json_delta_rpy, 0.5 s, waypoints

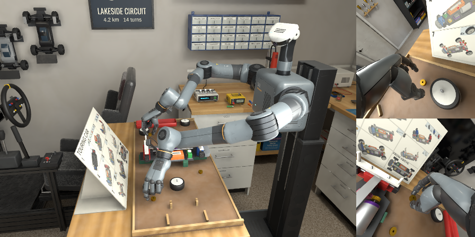R 686 -53 108, 0 0 -100, 100 -8 0, 4, tips 16 32 123, 25 62 124, 6 45 63, -14 43 57. L 674 345 54, 0 0 -100, -47 -88 0, 34, tips 17 -12 124, 27 -82 125, 6 -44 75, -13 -40 67. Base. Camera 669 1166 737, -10 -91 -41, -99 10 1

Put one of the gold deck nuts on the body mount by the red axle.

{"right": {"position": {"x": 19.5, "y": 79.3, "z": 55.5}, "rotation": {"roll": -0.1, "pitch": 0.4, "yaw": 31.8}, "grip": 0.00, "thumb": {"thumb_x": 3.0, "thumb_y": 9.0, "thumb_z": -2.0}, "index": {"index_x": -1.0, "index_y": -8.6, "index_z": -2.9}, "middle": {"middle_x": 0.0, "middle_y": 0.0, "middle_z": -0.1}, "ring": {"ring_x": 0.1, "ring_y": 0.1, "ring_z": 0.0}}, "left": {"position": {"x": 0.3, "y": 0.5, "z": 0.2}, "grip": 0.19, "thumb": {"thumb_x": -1.0, "thumb_y": -8.3, "thumb_z": 0.0}, "index": {"index_x": -0.8, "index_y": 11.5, "index_z": 0.0}, "middle": {"middle_x": 0.0, "middle_y": 0.0, "middle_z": 1.0}, "ring": {"ring_x": 0.0, "ring_y": -1.0, "ring_z": 0.0}}}
